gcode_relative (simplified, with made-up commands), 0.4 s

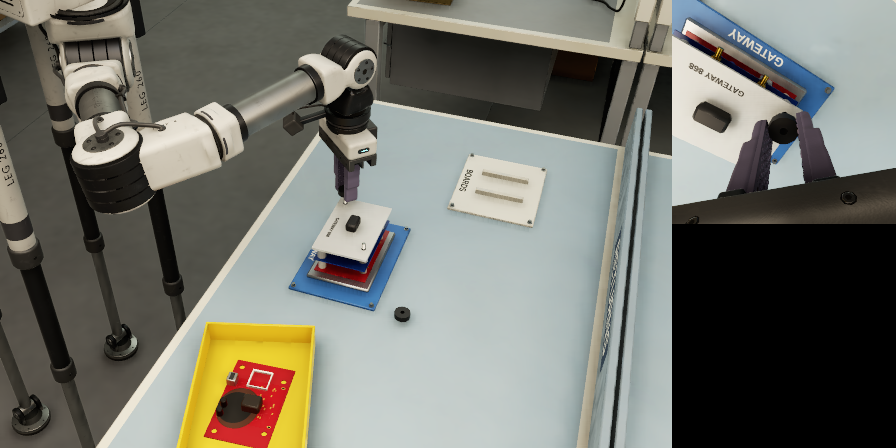R 649 125 98, 0 0 -100, -88 48 0, 23. Base. Camera 1214 -690 837, -45 63 -63, 81 59 1

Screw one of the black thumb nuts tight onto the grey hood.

G91 G1 X0.4 Y1.4 Z-7.8 A0.0 B0.0 C0.0 S0.3
